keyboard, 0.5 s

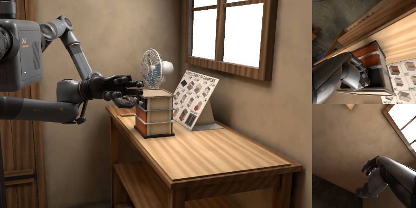R -75 164 917, 52 -12 -84, 83 -15 54, 50, tips 17 14 124, 27 80 125, 6 80 125, -13 40 67. L -106 339 1672, 95 0 32, -13 -91 40, 11, tips 17 -31 124, 25 -58 124, 6 -58 124, -13 -42 57. Base. Camera 1262, 0 21 98, 100 -1 0

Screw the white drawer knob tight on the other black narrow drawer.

L> a1 w1 i47 j16 x11
